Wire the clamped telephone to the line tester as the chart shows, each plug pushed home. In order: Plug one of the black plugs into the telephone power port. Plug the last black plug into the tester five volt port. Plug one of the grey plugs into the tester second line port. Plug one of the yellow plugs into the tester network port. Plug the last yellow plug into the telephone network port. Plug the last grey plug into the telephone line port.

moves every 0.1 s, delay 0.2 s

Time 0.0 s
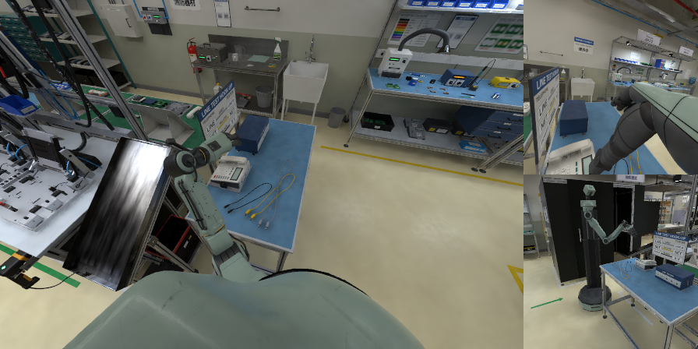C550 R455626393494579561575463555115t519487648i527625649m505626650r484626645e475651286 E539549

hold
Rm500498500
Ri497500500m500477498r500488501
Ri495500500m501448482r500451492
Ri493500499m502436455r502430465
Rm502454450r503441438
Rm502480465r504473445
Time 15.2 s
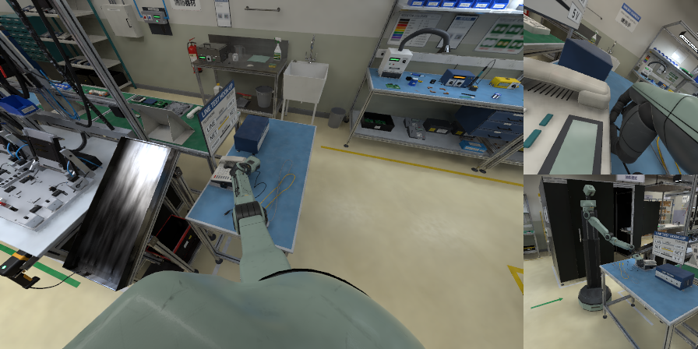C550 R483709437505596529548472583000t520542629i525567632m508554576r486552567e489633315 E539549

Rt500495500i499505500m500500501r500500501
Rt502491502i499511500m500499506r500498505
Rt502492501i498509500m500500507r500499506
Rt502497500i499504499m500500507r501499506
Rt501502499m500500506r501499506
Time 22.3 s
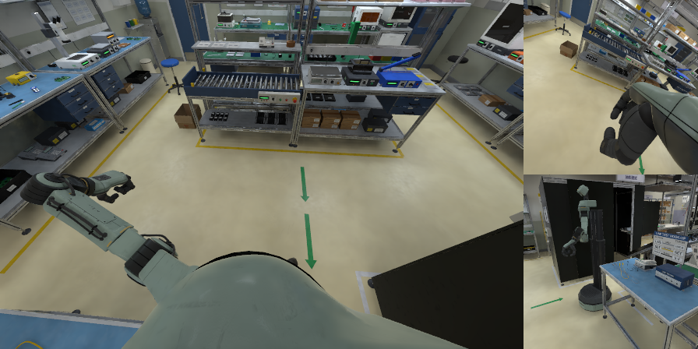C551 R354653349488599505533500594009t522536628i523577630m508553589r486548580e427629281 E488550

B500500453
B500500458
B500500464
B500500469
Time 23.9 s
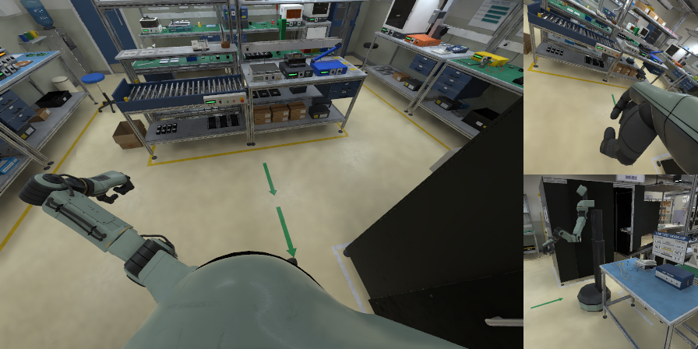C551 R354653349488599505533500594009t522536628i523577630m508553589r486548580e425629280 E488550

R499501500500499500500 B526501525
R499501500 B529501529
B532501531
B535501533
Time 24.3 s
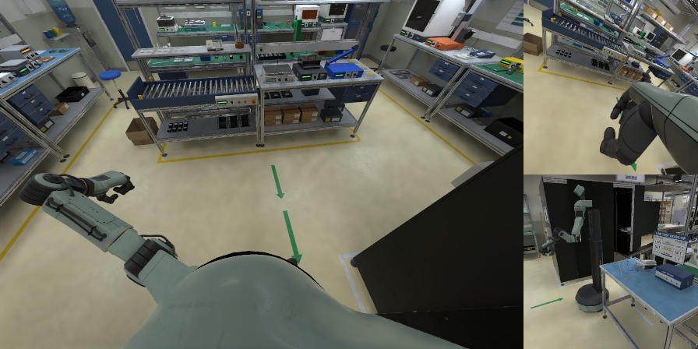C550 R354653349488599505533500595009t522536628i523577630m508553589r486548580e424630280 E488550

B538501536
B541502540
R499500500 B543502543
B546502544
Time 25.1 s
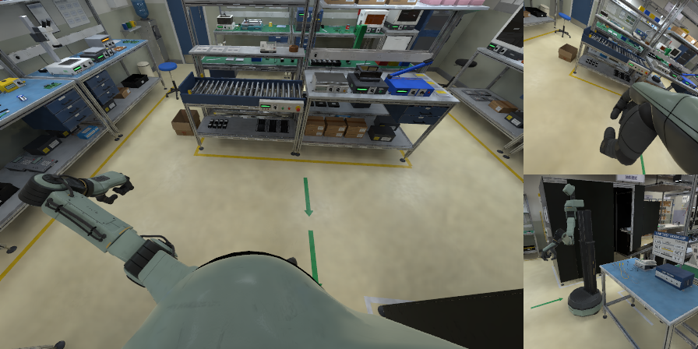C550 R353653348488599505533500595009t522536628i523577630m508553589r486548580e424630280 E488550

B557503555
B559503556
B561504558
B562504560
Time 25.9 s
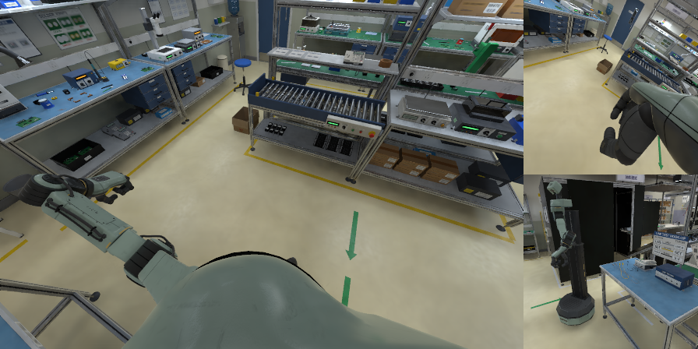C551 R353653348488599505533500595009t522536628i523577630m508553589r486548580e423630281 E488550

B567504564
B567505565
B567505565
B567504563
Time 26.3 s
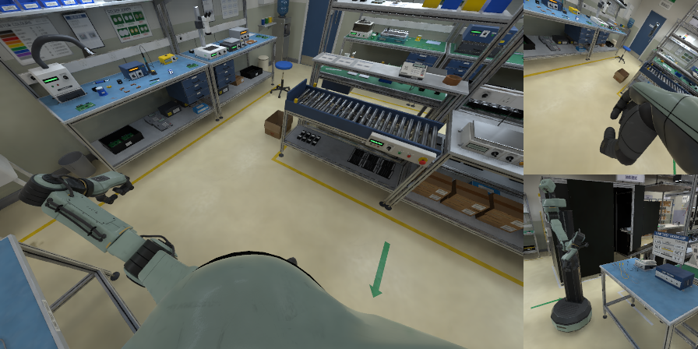C551 R353653348488599505533500595009t522536628i523577630m508553589r486548580e423629280 E488550

B566504562
B566505564
B566505564
B565504561
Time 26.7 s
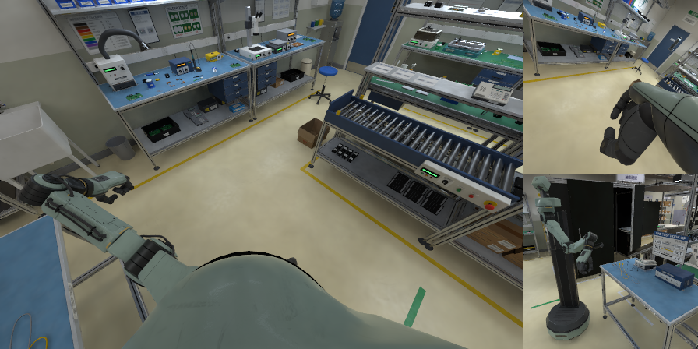C551 R353653348488599504533500595009t522536628i523577630m508553589r486548580e423629280 E488550

B564504560
B564504561
B562504559
B561504557
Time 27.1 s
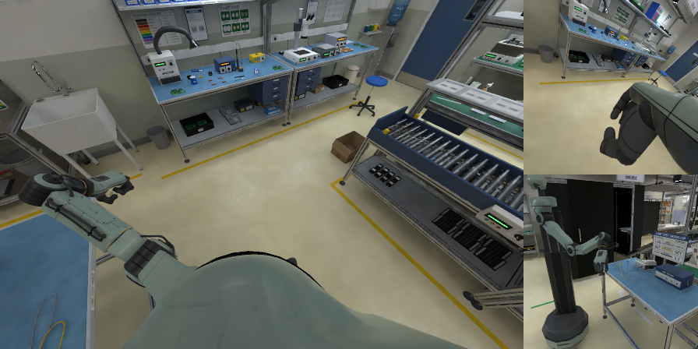C551 R353653348488599505533500595009t522536628i523577630m508553589r486548580e423629280 E488550

B559504555
B557504553
B555503550
B554503547
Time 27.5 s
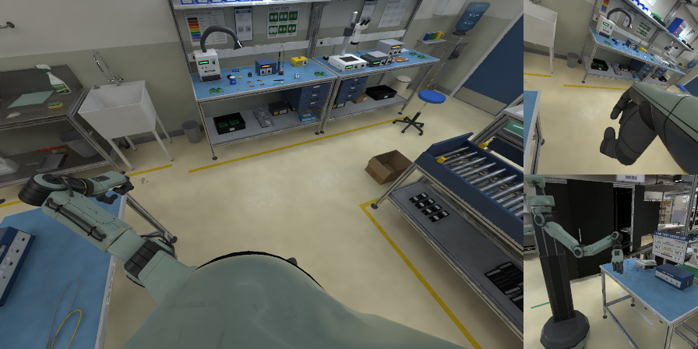C551 R353653348488599505533500595009t522536628i523577630m508553589r486548580e423629280 E488550

B551503547
B549502544
B547502541
B544502540
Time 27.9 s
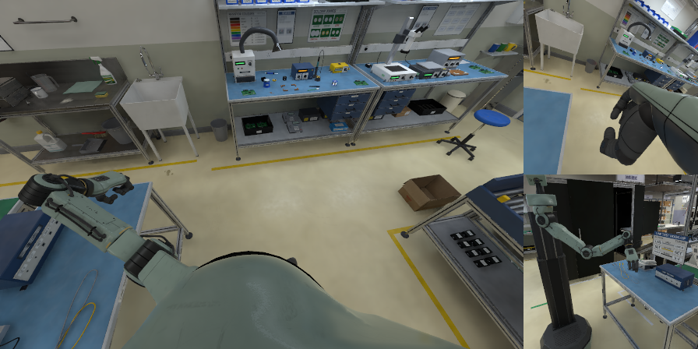C551 R353653348488599504533500595009t522536628i523577630m508553589r486548580e424629280 E488550

B541502537
B538501533
B535501530
R501499500 B533501529
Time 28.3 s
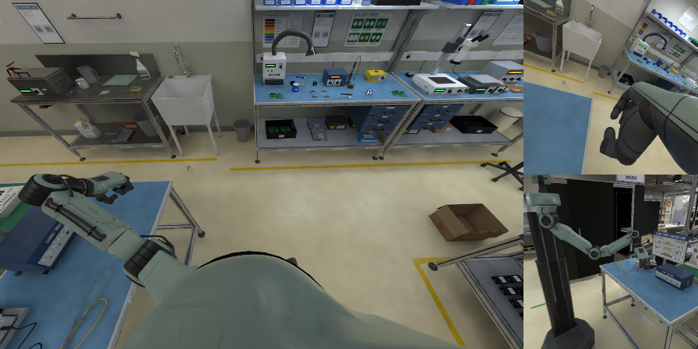C551 R353653348488599505533500595009t522536628i523577630m508553589r486548580e424629280 E488550

B530501526
B526501522
B523500519
B520500516
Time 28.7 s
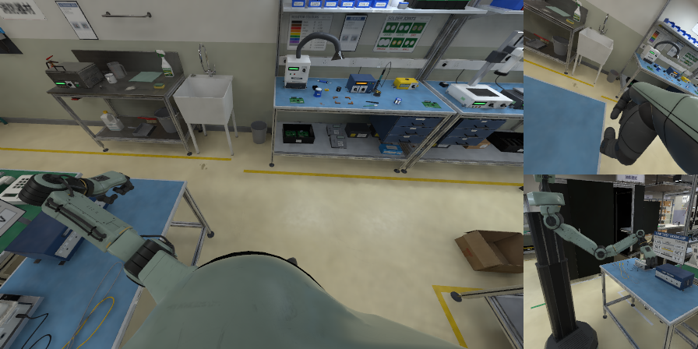C551 R354653348488599505533500595009t522536628i523577630m508553589r486548580e425629279 E488550

R502499500 B517500515
B513500513
B510500510
R500500499 B507500507
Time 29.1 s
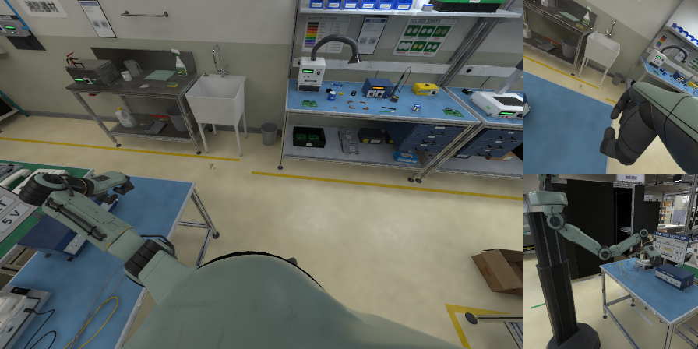C551 R354653349488599505533500595009t522536628i523577630m508553589r486548580e425630279 E488550

B503500504
B501500505
B502500510
B505500516
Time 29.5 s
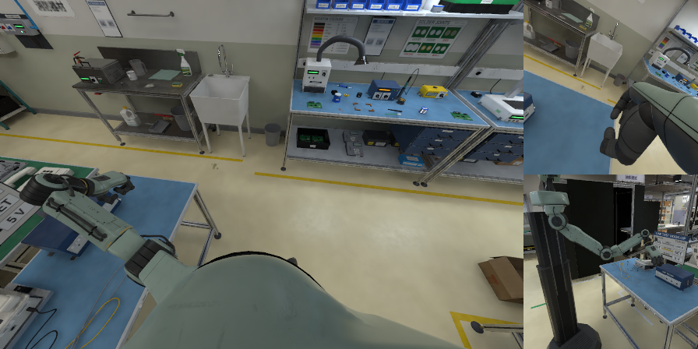C551 R354654349488599505533500595009t522536628i523577630m508553589r486548580e426630279 E488550

B507500522
R499501501 B509500527
R499500500 B511500533
B513500539
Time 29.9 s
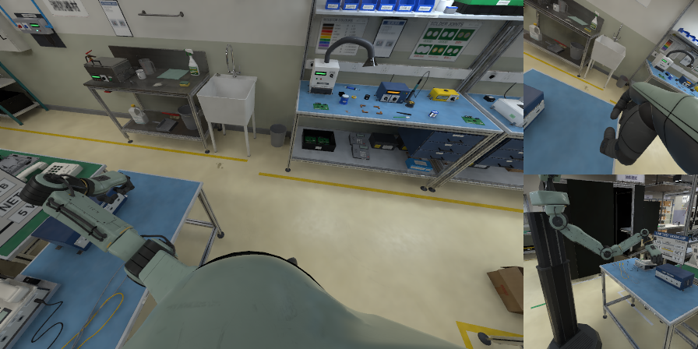C551 R354653349488599505533500595009t522536628i523577630m508553589r486548580e425630279 E488550

B515501544
B517501549
R499501500 B518501552
B520501556
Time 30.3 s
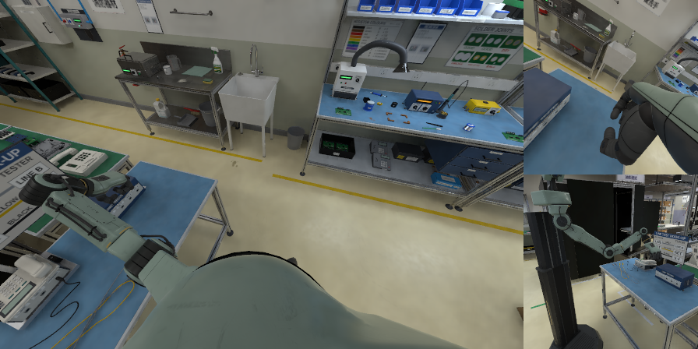C550 R353653349488599505533500595009t522536628i523577630m508553589r486548580e424630279 E488550

B521501559
B521501562
B522501565
B523501567
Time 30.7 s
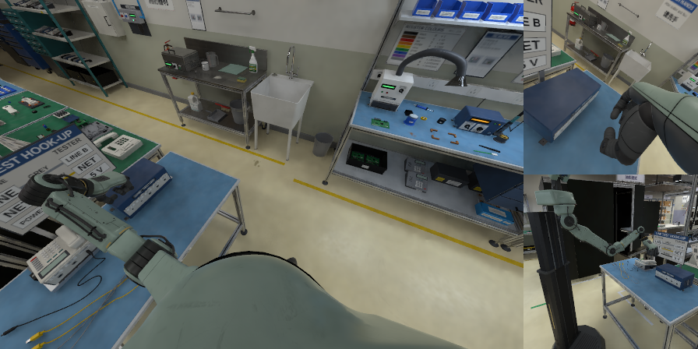C551 R353653348488599505533500595009t522536628i523577630m508553589r486548580e424629278 E488550

R499500499 B523502567
B522502568
B522502565
B522502563
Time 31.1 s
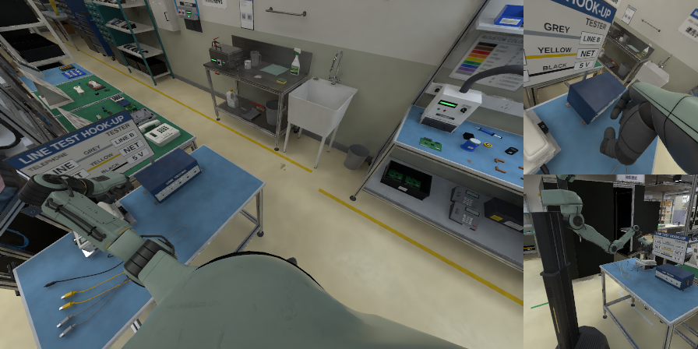C551 R353653348488599504533500595009t522536628i523577630m508553589r486548580e423629278 E488550

R501499500 B521502562
B520501559
B519501556
B518501554
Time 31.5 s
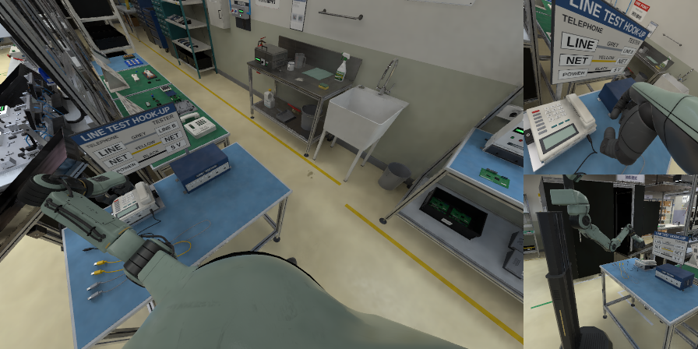C551 R353653348488599505533500595009t522536628i523577630m508553589r486548580e424629278 E488550

R500500500 B516501549
B515501543
B513501539
B510501533
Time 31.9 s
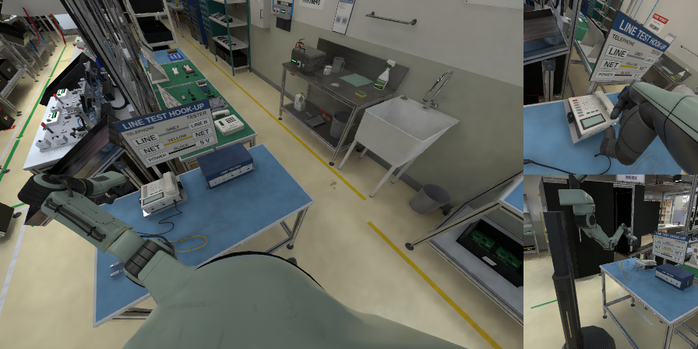C551 R353653348488599505533500595009t522536628i523577630m508553589r486548580e424629278 E488550

R501499500 B508501526
R502499500 B507501520
B504501514
B502501507
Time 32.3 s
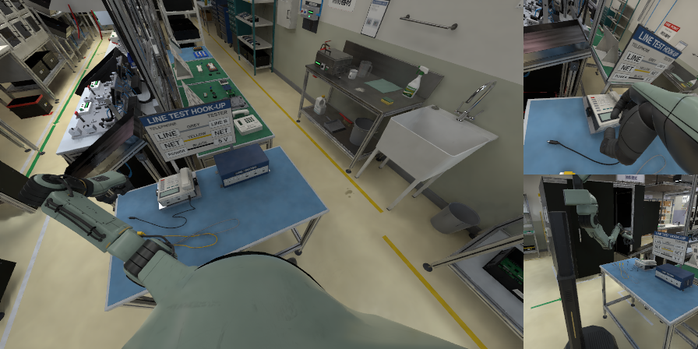C551 R353653348488599505533500595009t522536628i523577630m508553589r486548580e425629279 E488550

R501500501
hold
hold
R494506503500498500500 B500500500
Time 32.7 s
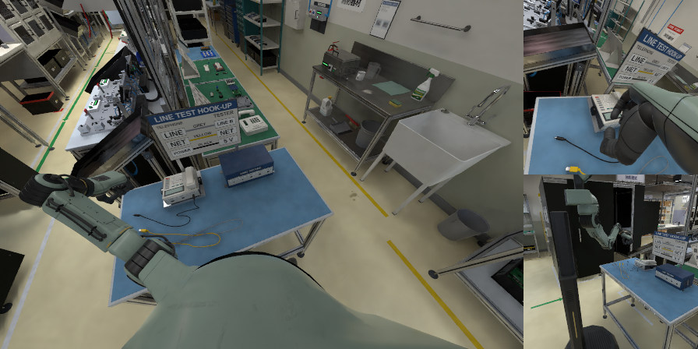C551 R354653349488599505533500595009t522536628i523577630m508553589r486548580e426630279 E488550

R488513507500495500500
R482520511500491500500
R478524514500488501500
R479522513500488501500
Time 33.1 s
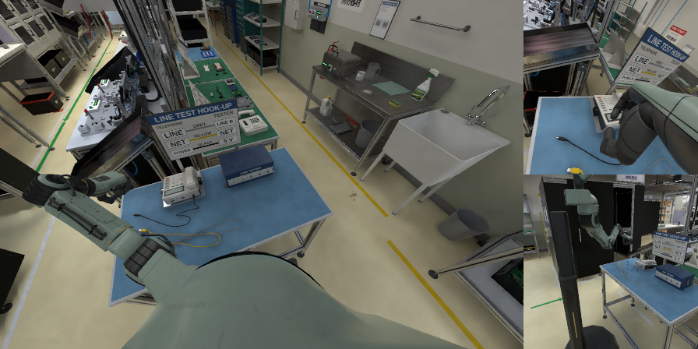C551 R350657351488599504528500596009t522536628i523577630m508553589r486548580e425628281 E488550

R482518510501490501500
R487514507501494502500
R491509505500496502500
R495504503500498501500
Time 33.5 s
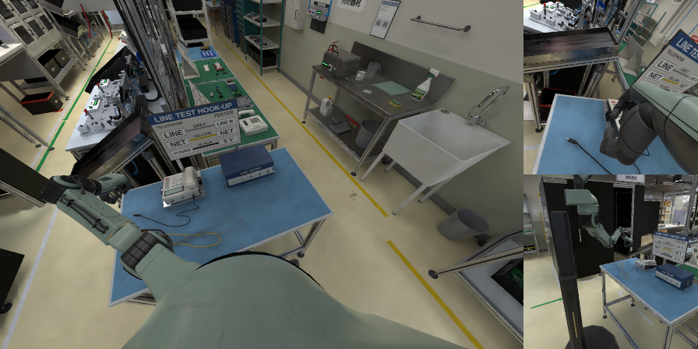C551 R342667356487599502512500599009t522536628i523577630m508553589r486548580e424625283 E488550

R499501501
hold
hold
hold
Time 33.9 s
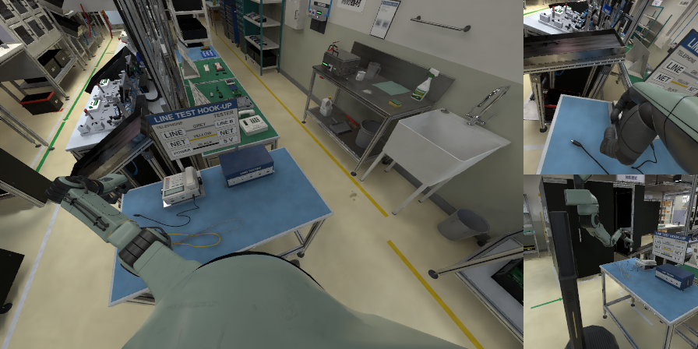C551 R340668357486599501510500600009t522536628i523577630m508553589r486548580e423624284 E488550

R500503500e500504499
R500509500e500510499
R500515500e500516500
R500520500e500520500
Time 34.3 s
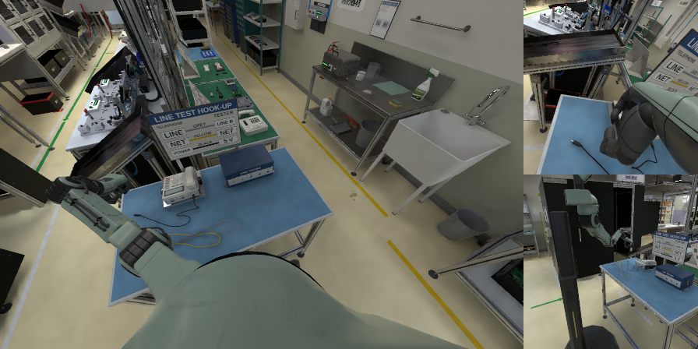C551 R340668357486599501510500600009t522536628i523577630m508553589r486548580e423625284 E488550

R500525500e501522499
R500526500e501522499
R500524500e501522499
R500521500e500522500
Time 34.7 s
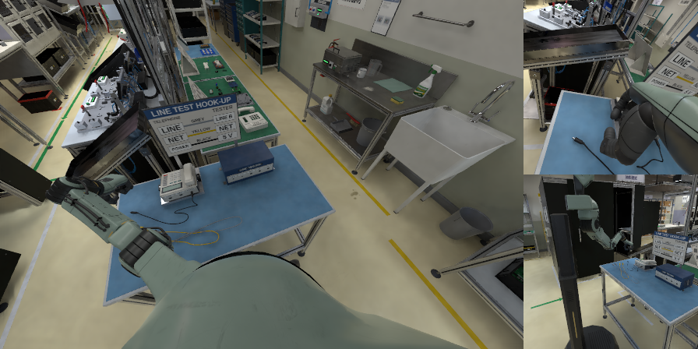C551 R340670357486599501510500600009t522536628i523577630m508553589r486548580e423625283 E488550

R500522500e500522500
R500521500e500522500
R500520500e500522500
R500521500e500522500
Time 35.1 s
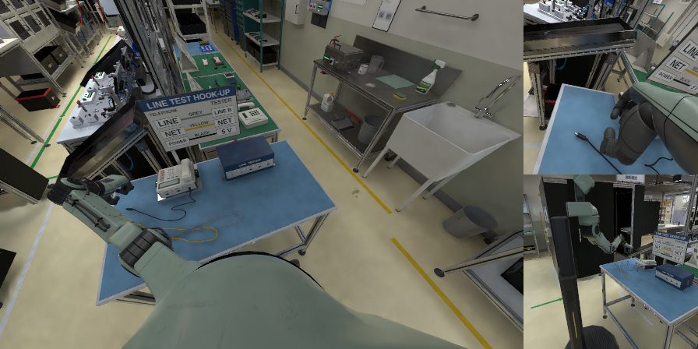C551 R340670357486599501510500600009t522536628i523577630m508553589r486548580e423625283 E488550

R501522500e500522500
R501521500e501521500
R500520500e500520500
R500520500e500520500
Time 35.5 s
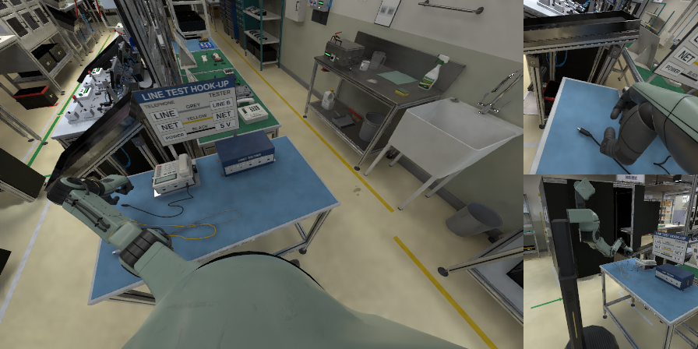C551 R340670357486599501510500600009t522536628i523577630m508553589r486548580e424625283 E488550

R500518500e500520500
R500513500e499519500
R500506500e499511500
hold
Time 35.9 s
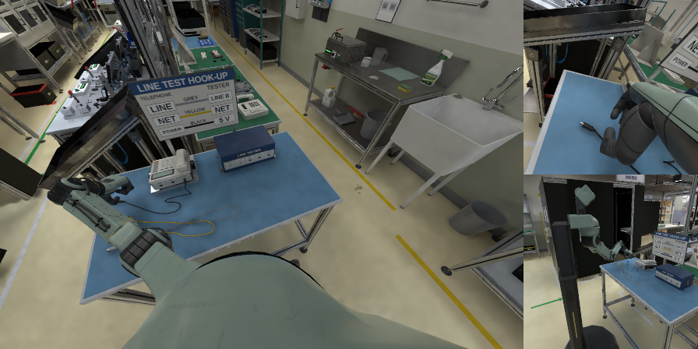C551 R340669357486599501510500600009t522536628i523577630m508553589r486548580e423625283 E488550

hold
hold
hold
R499502500
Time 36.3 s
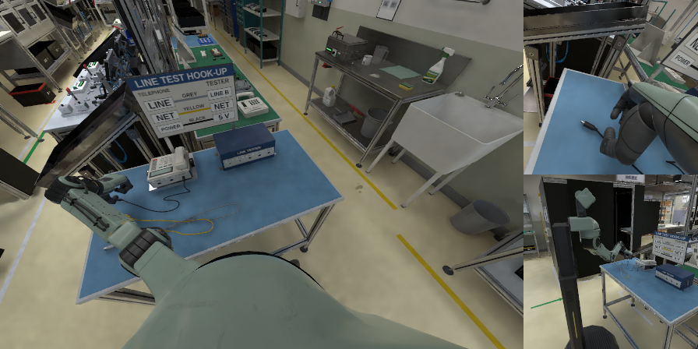C551 R340668357486599501510500600009t522536628i523577630m508553589r486548580e423624284 E488550

R495506500
R489510500
R487516501
R488519501501499500500
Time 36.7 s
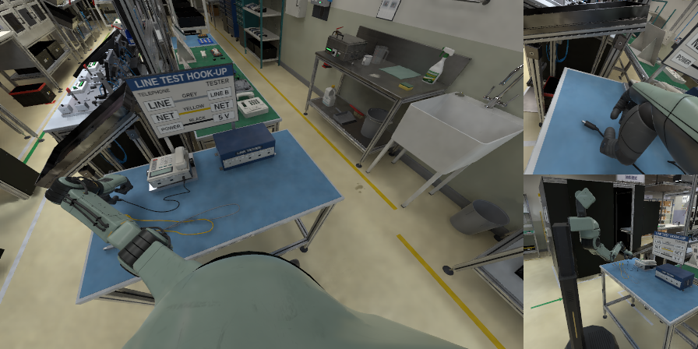C551 R338670357486599501510500600009t522536628i523577630m508553589r486548580e421621284 E488550

R491519501
R493516500
R496511500
R498508500
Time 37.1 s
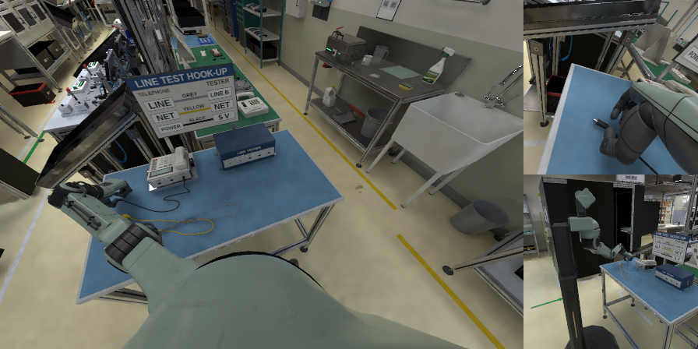C551 R333678357487599502509499600009t522536628i523577630m508553589r486548580e418615285 E488550

hold
R500501500
hold
hold
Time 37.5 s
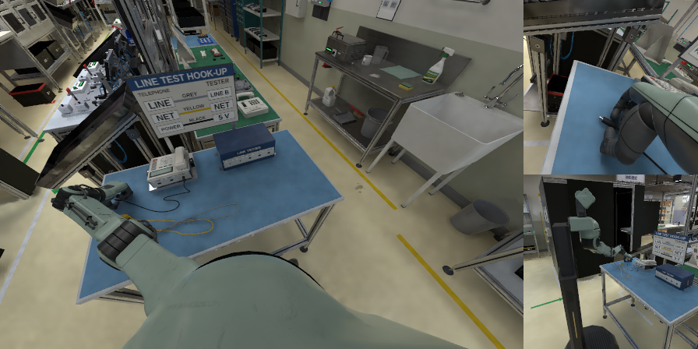C551 R332681357486599502509499600009t522536628i523577630m508553589r486548580e417613285 E488550

Ri500498500
Rt500504500i500495500
hold
Ri500495500
Ri500495500
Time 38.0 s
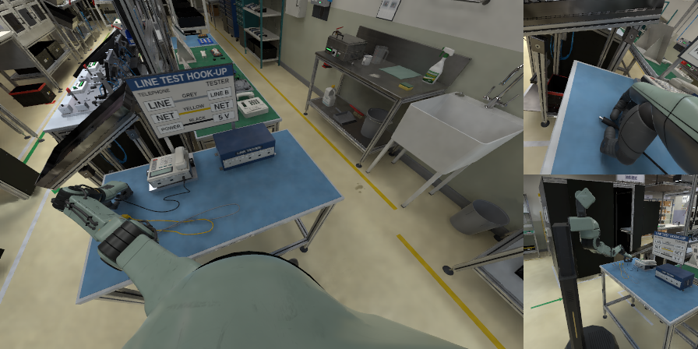C551 R332681357486599502509499600005t522539628i524573630m508553589r486548580e417614285 E488550

Rt500501500
Rt500502500i500495500
Rt500503500i500500501
Rt501503499i501497498
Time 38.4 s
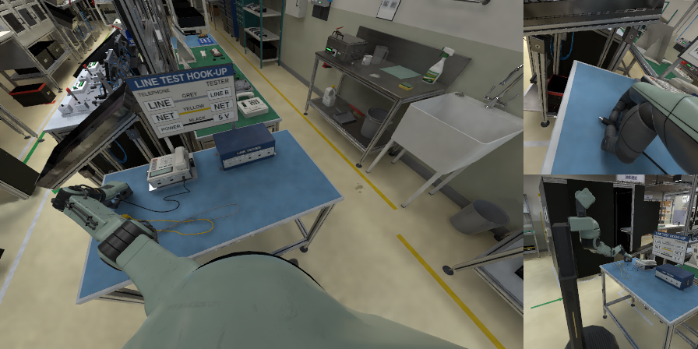C551 R332681357486599502509499600001t522541628i524568631m508553589r486548580e417614285 E488550

Rt501511494i502489493m500500497r500501497
Rt503518490i504482488m500500496r500500496
Rt503519489i504482488
Rt503520490i504481489m500500496r500500497
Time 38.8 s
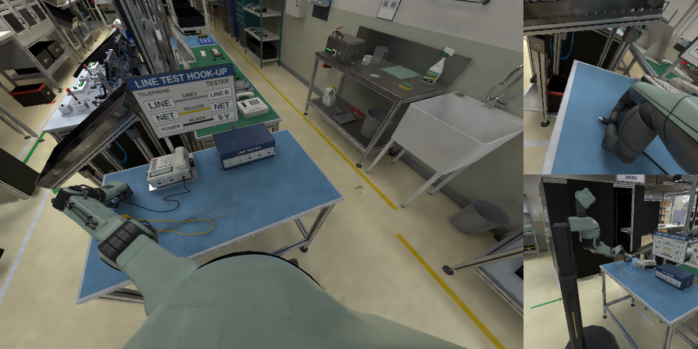C551 R332681357486599502509499600000t522543627i525566629m508553587r486549577e417614285 E488550

Rm500500496r500500497
Ri504481488m500500496r500500497
Rm500500496r500501497
R500498500m500500496r500501497
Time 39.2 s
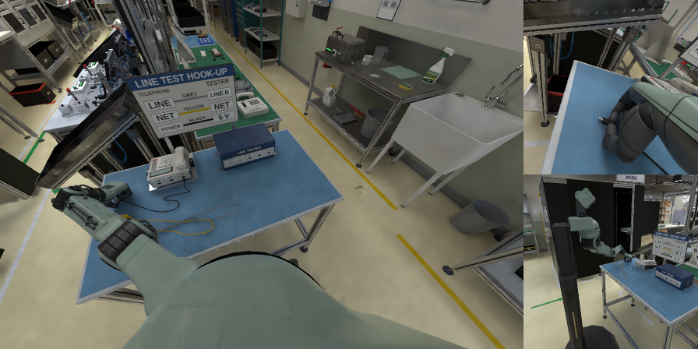C551 R332681357486599502509499600000t522543628i525566630m508553582r486549573e417614285 E488550

R501489501
R504478501500501500500m500500497r500501497
R512470504501502499500
R520466507502504499500
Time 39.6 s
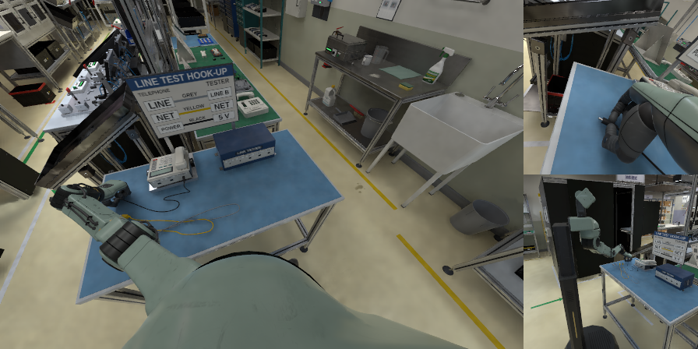C551 R333676358486599502509499600000t522544627i525566630m508553578r486550570e418616285 E488550

R527463511503505498500m500501499r500501498
R534460513504506497500
R538459515504507497500
R540459515504508497500
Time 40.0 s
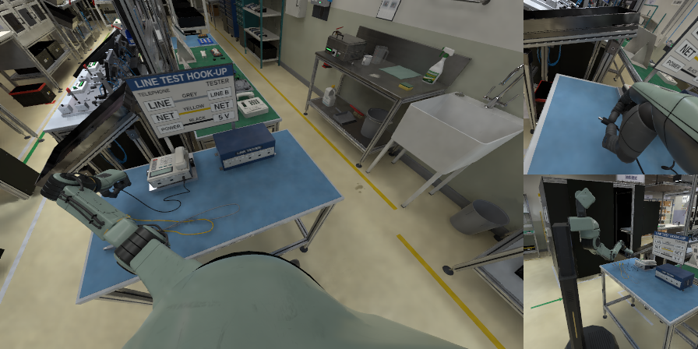C551 R344660362489599508516494598000t522544628i525566630m508554576r486551567e423623285 E488550

R541461515504509496500
R542462515504510496500
R545467513504510496500
R550473511505510496500
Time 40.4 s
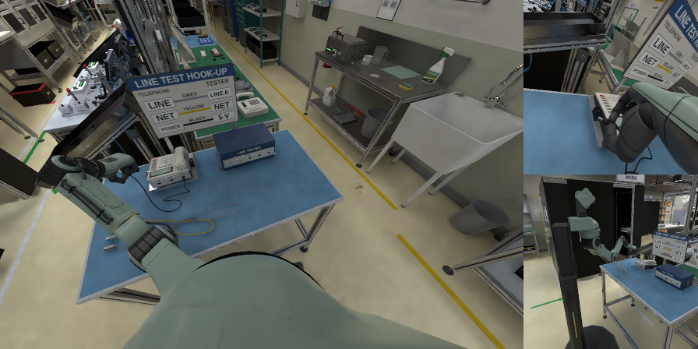C551 R362642369494599515528487595000t522544628i525566630m508554576r486551567e427626287 E488550

R553480508505511496500
R556486506504511495500
R557493504504511495500
R558498503505512496500
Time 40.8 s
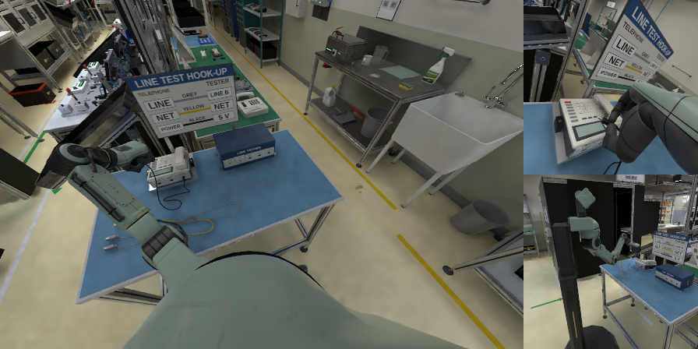C551 R386632373501597523542479588000t522544628i525566630m508554576r486551567e433632289 E488550

R558500502505513496500
R558500502504513496500
R558500502504513496500
R559501502504513496500
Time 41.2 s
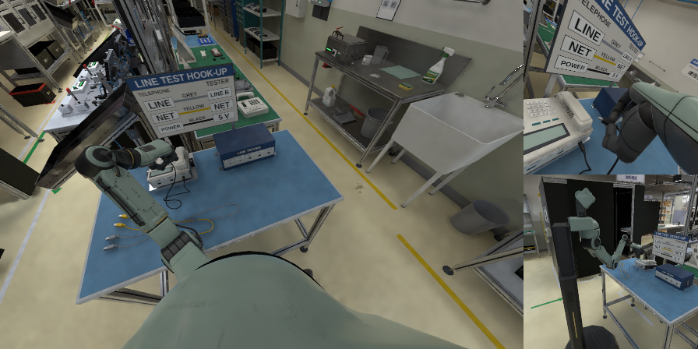C551 R411632374510595529556471578000t522544628i525566630m508554576r486551567e443640288 E488550

R558506500504513496500
R557510498504513496500
R556516496504513496500
R554522494504513497500
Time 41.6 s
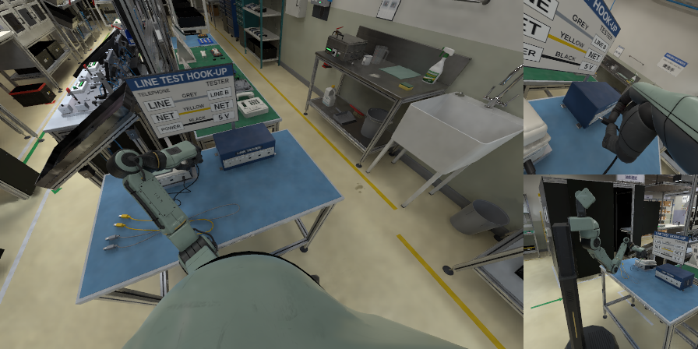C551 R437634374519593532568464564000t522544628i525566630m508554576r486551567e454648286 E488550

R551528492504512497500
R548531490503512497500
R547533489503512497500
R546534489503512498500
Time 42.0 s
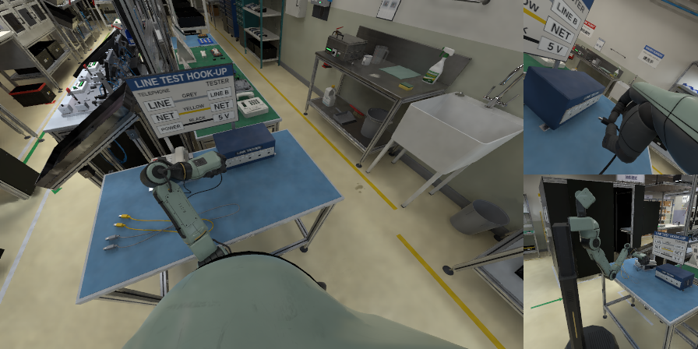C551 R460645370528590532577458549000t522544628i525566630m508554576r486551567e467657279 E488550

R545534489503511498500
R543533490503510498500
R538530493502508499500
R531524497502506499500
